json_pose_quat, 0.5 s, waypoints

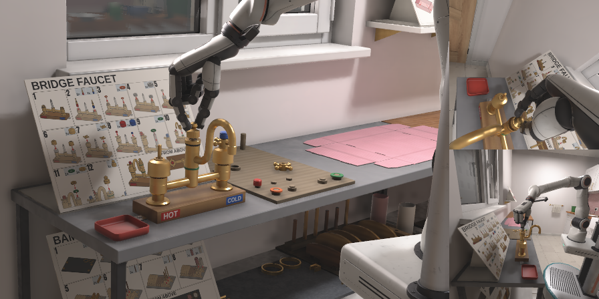R 541 349 196, -1 1 -100, 45 89 0, 0, tips 8 55 176, 35 78 178, 8 64 99, -14 59 88, -31 58 79. Base. Camera -927 921 559, 88 -39 -26, -39 -92 4
{"arm": {"position": [0.541, 0.349, 0.196], "rotation": [0.007, -0.233, -0.973, -0.003], "gripper": 0.000, "thumb": [0.008, 0.055, 0.176], "index": [0.035, 0.078, 0.178], "middle": [0.008, 0.064, 0.099], "ring": [-0.014, 0.059, 0.088], "little": [-0.031, 0.058, 0.079]}, "base": [0.000, 0.000, 0.000]}

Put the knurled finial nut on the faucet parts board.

{"arm": {"position": [0.541, 0.349, 0.194], "rotation": [0.007, -0.232, -0.973, -0.002], "gripper": 0.010, "thumb": [0.020, 0.044, 0.176], "index": [0.023, 0.089, 0.178], "middle": [0.009, 0.064, 0.099], "ring": [-0.014, 0.059, 0.089], "little": [-0.030, 0.058, 0.079]}}
